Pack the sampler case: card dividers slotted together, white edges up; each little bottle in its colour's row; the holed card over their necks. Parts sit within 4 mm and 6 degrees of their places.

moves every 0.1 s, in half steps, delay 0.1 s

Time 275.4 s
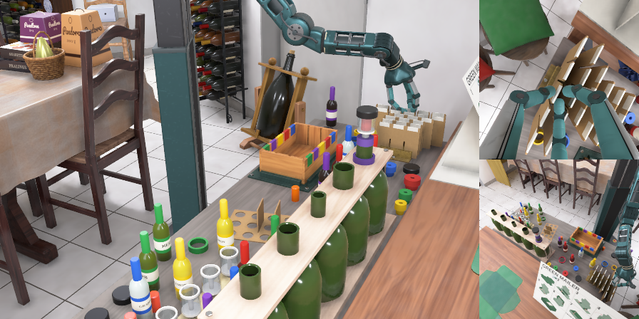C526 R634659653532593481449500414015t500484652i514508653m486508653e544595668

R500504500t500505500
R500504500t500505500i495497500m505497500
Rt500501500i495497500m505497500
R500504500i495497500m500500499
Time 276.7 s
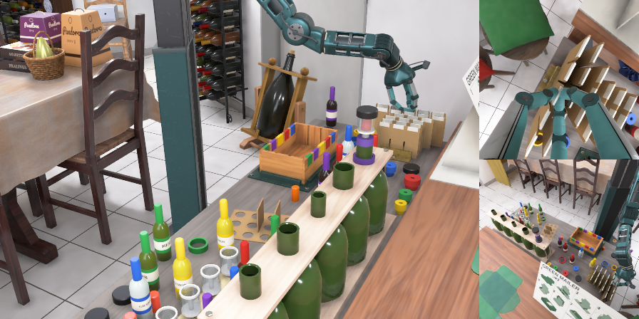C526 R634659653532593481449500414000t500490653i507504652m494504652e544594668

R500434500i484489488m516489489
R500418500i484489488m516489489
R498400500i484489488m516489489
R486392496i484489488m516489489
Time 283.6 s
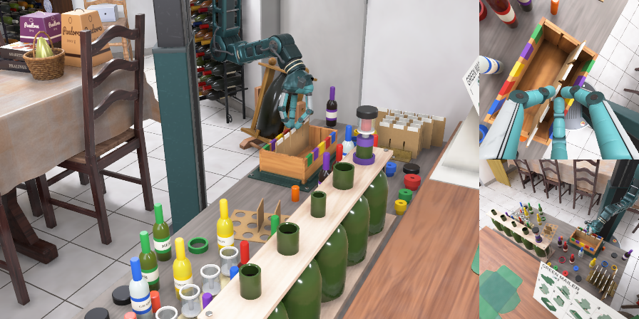C526 R535652617485593466413503548011t500484652i511506652m489506652e485613693

R551460514500472500500
R571478522500468500500
R583492525500464500500
R589500529500462502500
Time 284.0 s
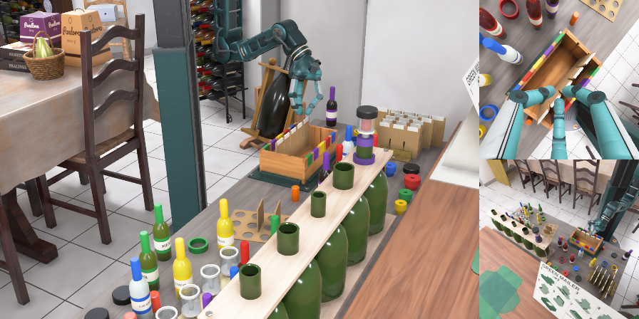C526 R545644620491593463405503530015t500484652i513508653m487508652e488614689

R589504527500462500500
R589502527502462500500
R589502527502462500500
R591502527500462500500
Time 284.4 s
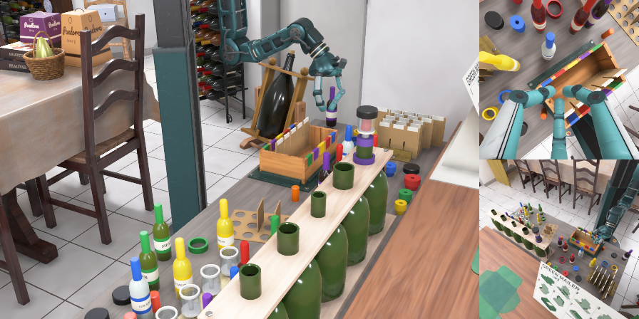C526 R563644625500593462400502504015t500484652i513508653m487508652e495614683

R591502527500462500500
R589502527500462500500
R589502527500460500500
R589502527500460500500
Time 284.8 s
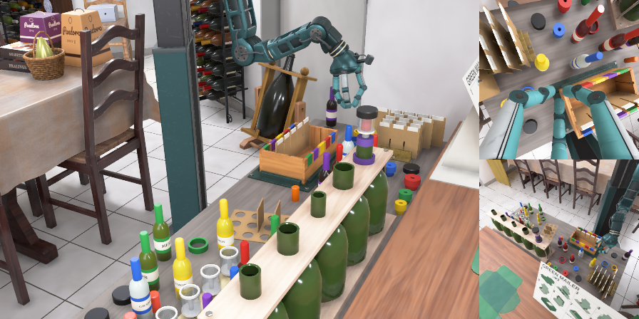C526 R584645632511592464404501473015t500484652i513508653m487508652e507612677

R589500527502462500500
R589500527502462500500
R589500527500462498500
R589502527500462498500
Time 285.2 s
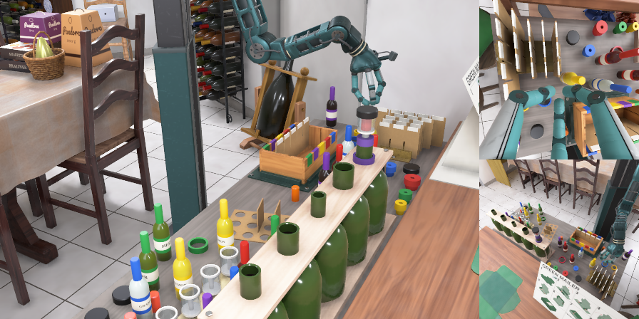C526 R601645637518593467413500451015t500484652i513508653m487508652e517609673

R589502527500462500500
R589502527500462500500
R585504525500462500500
R571516522502466500500
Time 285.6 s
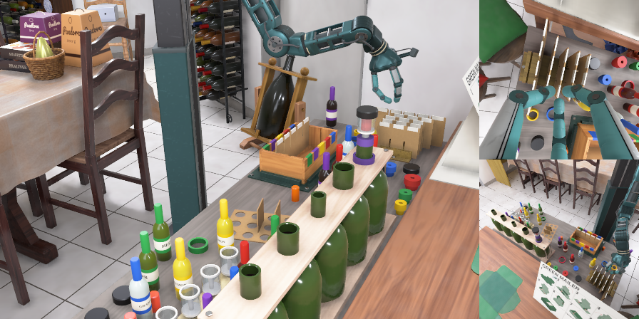C526 R619645642526593473429500430015t500484652i513508653m487508652e531603669

R553528514502472500500
R528536509500480500500
R512532504500484500500
R502520502
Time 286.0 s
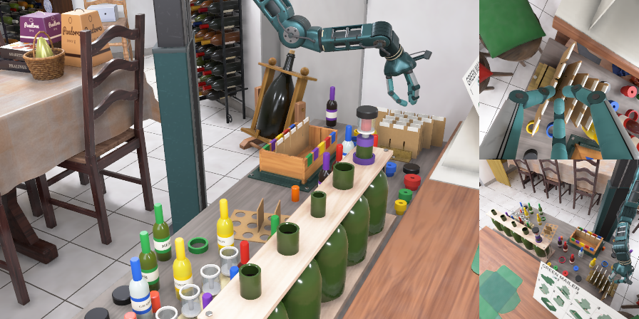C526 R631650646531593479445500417015t500484652i513508653m487508652e542596666

hold
hold
hold
R498512498
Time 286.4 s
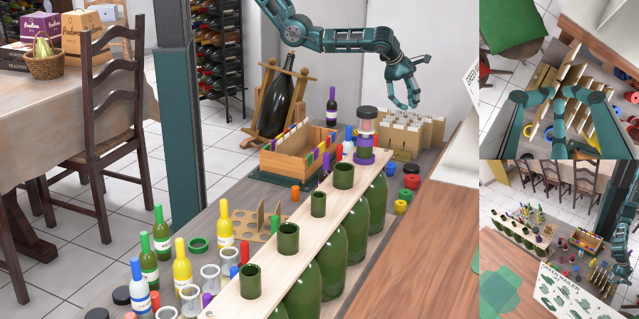C526 R631653646532593480448500415015t500484652i513508653m487508652e542595666

R498522498
R498528498
R500526500
R500524500
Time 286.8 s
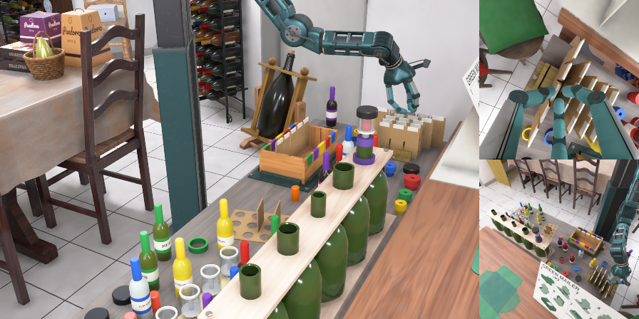C526 R631657646532593481448500415015t500484652i513508653m487508652e543595666

R502516500t500502500i497499500m502499500
R502510500t500504500i496497500m504498500
Rt500504500m504498500
Rt500504500i495497500m505497500
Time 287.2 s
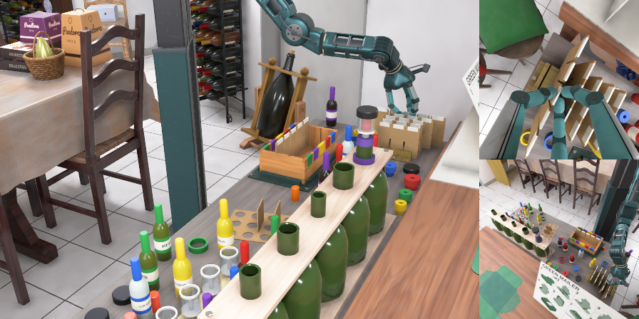C526 R631660646532593481448500415008t500487652i510506653m489506653e543594665

R500502500t500504500i495497500m505497500
Rt500499500i495497500m505497500
R498504500t500503499i496498498m504498498
Rt500509496i489494493m510494493
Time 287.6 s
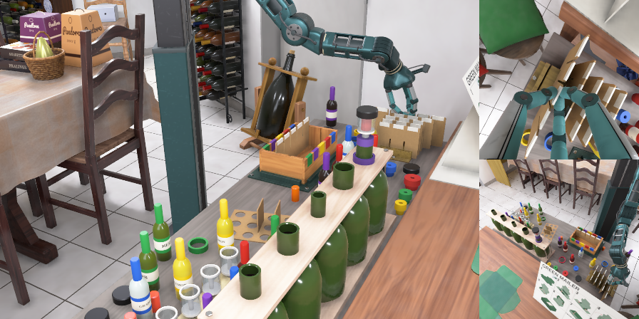C526 R631660646532593481448500415004t500487653i508504654m492504654e544594665

Rt500515492i484490488m516491488
R500502500t500516491i482489486m518490487
Ri482489487
R500498500
R500484500t500515492i483489488m517490488
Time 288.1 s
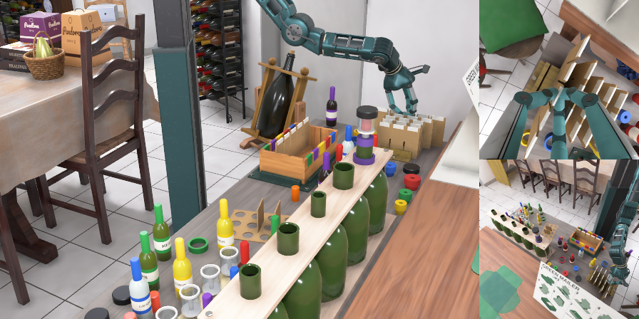C526 R631661646532593481448500415000t500489652i506503652m494504652e543594665

R500466500
R500448500
R500434500
R500416500
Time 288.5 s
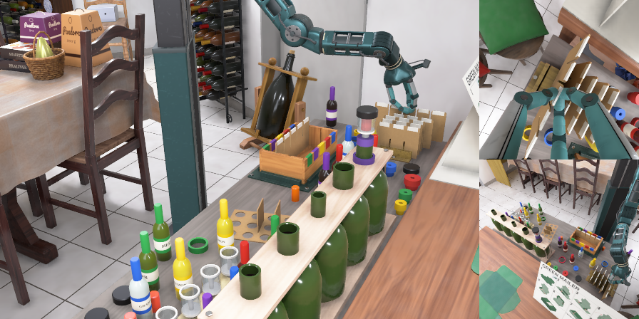C526 R631655646532593481448500415000t500489652i506503652m494504652e542595666

R498400500
R488392494500500500500i483489488m516489489
R474396489500502500500i483489488m516489489
R457416483500510500500i483489488m516489489
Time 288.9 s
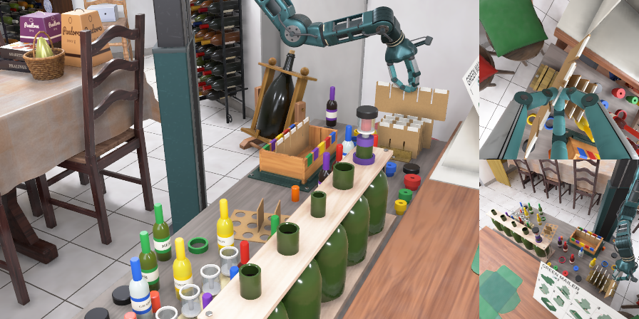C526 R630636645532593480448500415000t500489652i506503652m494504652e542595665

R447438480500522500500i483488488m516489488
R439460476500532500500i483488488m516489488
R437474474500536500500i484488488m516489489
R433488474500538500500i484488488m516489489
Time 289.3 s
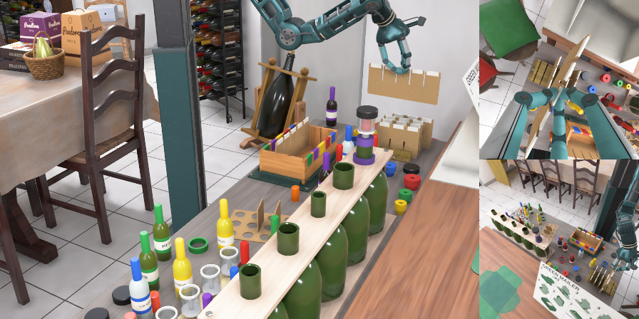C526 R620621641530592476437500422000t500489652i506503652m494504652e538598665

R433496474500540500500i484488488m516488489
R431500472500540500500i484488488m516488489
R431500472500540500500i484488487m516488488
R431500472500540500500i484488488m516488488
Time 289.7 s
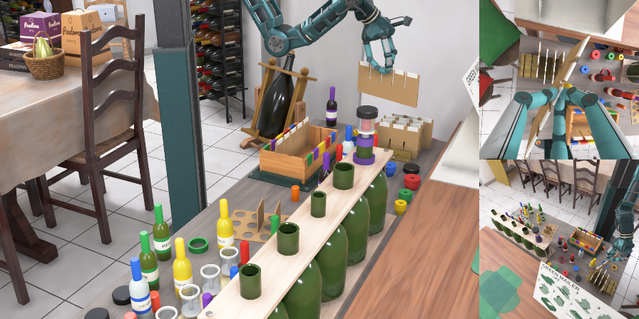C526 R606620636523592470418501442000t500489652i506503652m494504652e529603667

R431502472500540500500i484488488m516488488
R431502472500538500500i484488488m515488488
R431502474500538500500i484488488m515488488
R431500472500540500500i484487488m515488488
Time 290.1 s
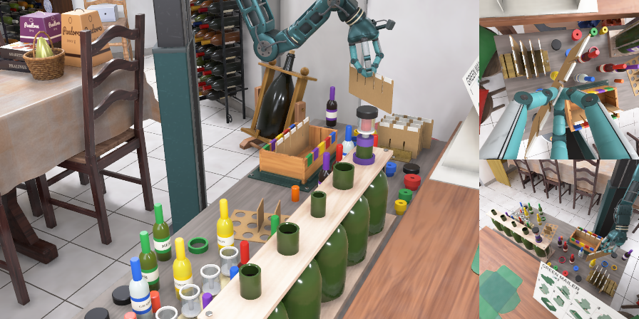C526 R592620630514593465406502467000t500489652i506503652m494503652e521607669

R431500472500540500500i484487488m515488489
R431502472500540500500i484487488m515488489
R433502472500540500500i484487488m515488489
R433500472498540500500i484487488m515487489
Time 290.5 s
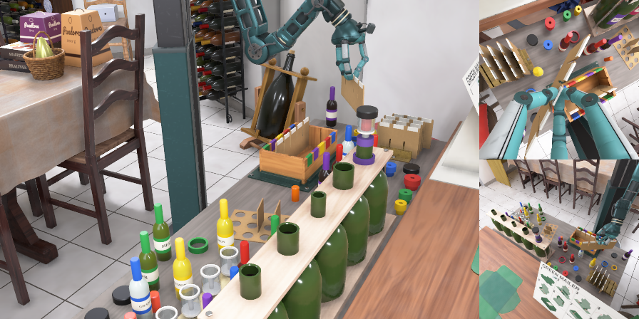C526 R577620624505593463400503494000t500489652i506503652m494503652e514610671

R431500472498538500500t500516491i485487487m515487488
R431502472500538500500i485487487m515487488
R431504472500540500500i485487487m515487488
R433508472500540500500i485487488m515487488
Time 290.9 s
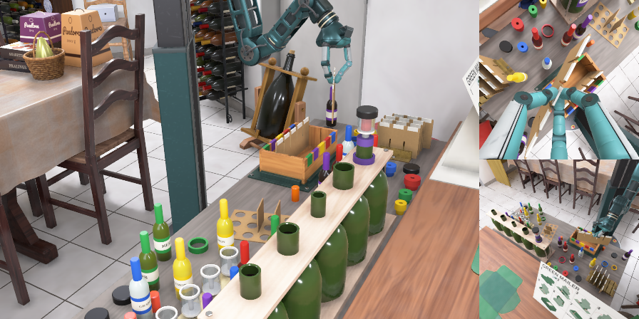C526 R563621618495593463402503522000t500489652i506503652m494503652e509611673

R433516472500538500500i485487488m515487488
R441534476500530500500i485487488m514487488
R449552480500522500500i485486488m514487488
R466562487i485486488m514487488
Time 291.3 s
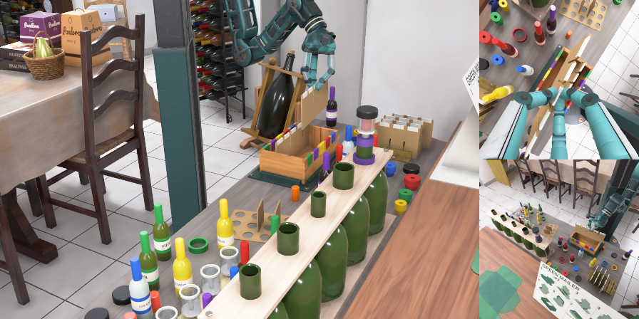C526 R549624613486593466411504546000t500489652i506503652m494503652e503613675

R482562493498504500500i485486488m514487489
R494548498i485486488m514487489
R498532500i485486488m514487489
R500514500i486486488m514487489
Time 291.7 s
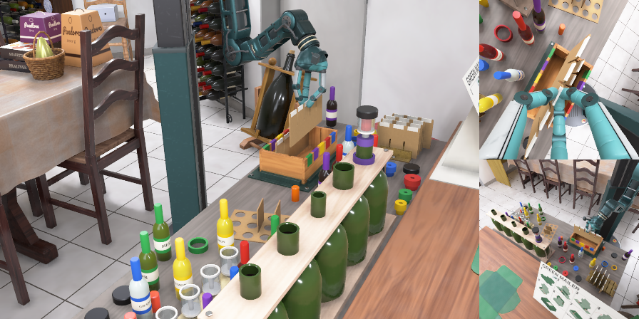C526 R544636611484593466414504551000t500489652i506503652m494504652e496614681

Ri486486488m514487489
Ri486486489m514487489
Ri486486489m514487489
R502500500i486486489m514487489
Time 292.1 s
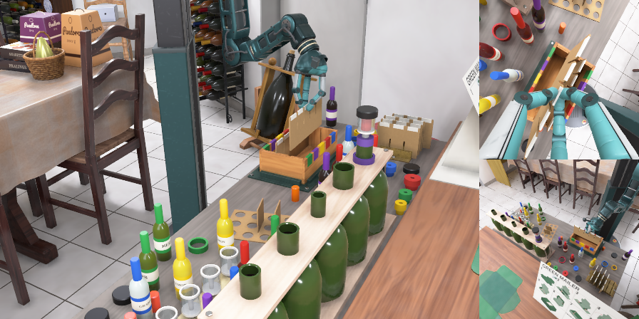C526 R544638611484593466414504551000t500489652i506503652m494503652e496614682

R502506500502500502500i486486488m514487489
R502510498i486486488m513487489
R502514498504502502500i486486489m513487490
R500514500i486486489m513487490
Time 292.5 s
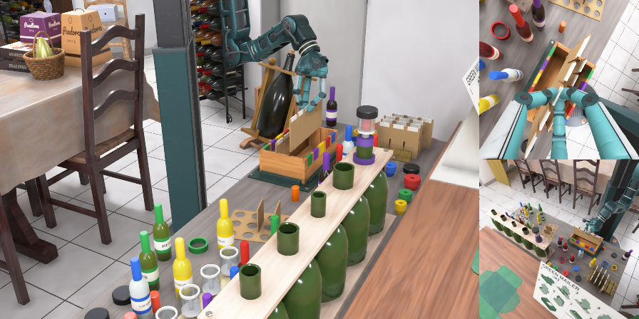C526 R544640611483593467414502551000t500489652i506503652m494504652e496614681

R500514500i486486489m513487490
R500516500500500502500i486486489m513487490
R500516500i486486489m513487490
R500514500i486486489m513487490
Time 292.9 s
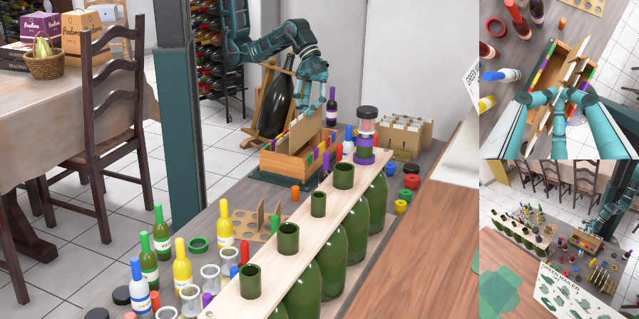C526 R544643611482593468414501552000t500489652i506503652m494504652e496614681

Ri486486489m513487490
R500502500i486486489m513487490
Ri486486489m513486490
Ri486486489m513486490
R500502500i487486489m513486490
R500514500i487486489m513486490
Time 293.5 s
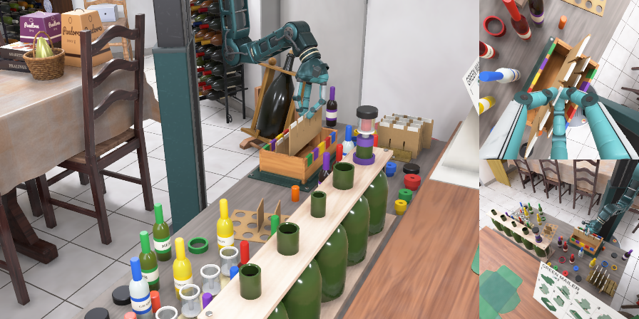C526 R544644611482593468414501552000t500489652i506503652m494504652e496614682

R500530500t500517491i487486489m513486490
R500542500i487486489m513486490
R500548502i487486489m513486490
R500548502i487486489m513486489
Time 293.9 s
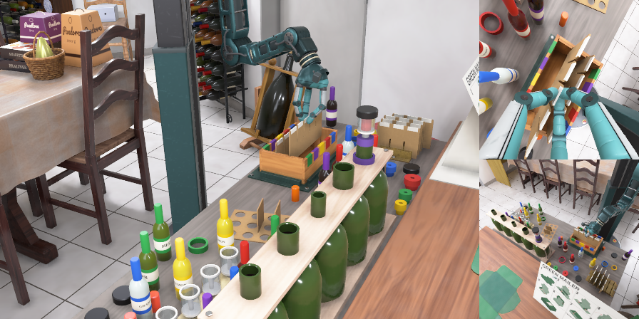C526 R544649611482593468414501552000t500489652i506504652m494504652e495614683

R500542500t500513493i489490492m510490492
R500532500t500504498i496496498m503496498
R500522500t500499500i501500500m499500500
Rt500499500i501501500m499501500
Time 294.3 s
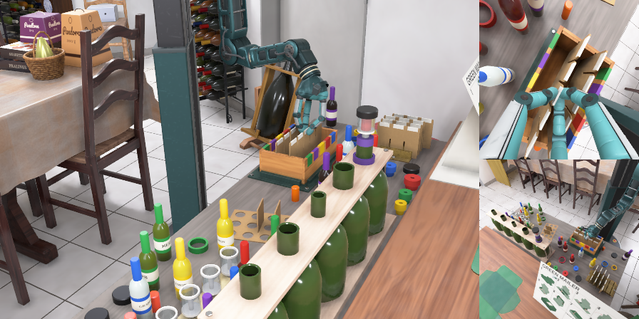C526 R544658611482593468414501552001t500489652i506504652m493504652e493614684

R498504500t500499499i502501499m499501499
Rm499501500
hold
R500498500t500498500i503502500m497502500
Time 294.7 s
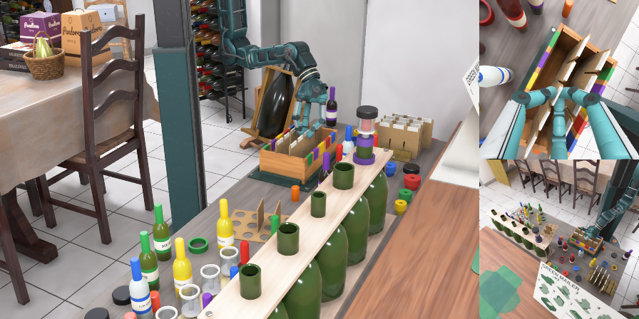C526 R544659611482593468414501552005t500486652i508505652m492505652e493614684

R500484500t500497500m496502500
R502468500t500497500i503502500m496502500
R506450500502496498500t500499500i503502500m496502500
R512440502504492496500
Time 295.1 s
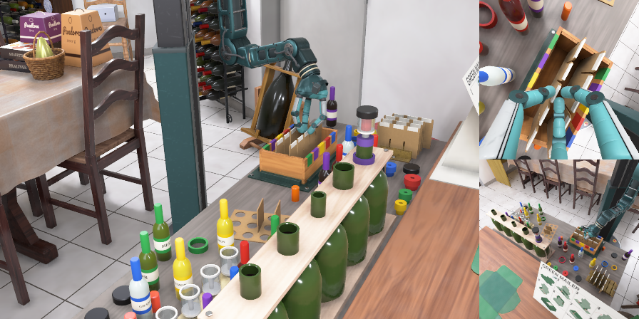C526 R544655611482593468414501551012t500484652i511507652m489507652e493614684

R528442503504488494500i502501501
R546452506504486494500
R572470510506484492500
R592482513506484492500
